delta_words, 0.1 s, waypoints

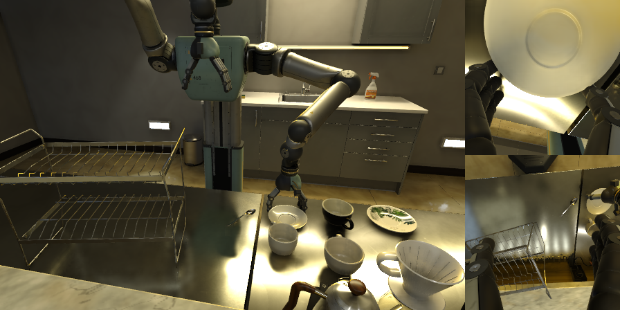R -87 136 873, 0 100 0, 98 0 -19, 126, tips 0 -75 145, 23 74 147, 0 74 147, -23 74 147. L 201 577 810, 0 100 0, -100 0 -9, 107, tips 0 62 146, 23 -62 147, 0 -62 147, -23 -62 147. Camera 1477, 0 41 91, 100 0 0

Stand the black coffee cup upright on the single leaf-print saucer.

R right 0 tipaway 0 L near 10 ccw 1t500498500i500502500m500502500r500502500
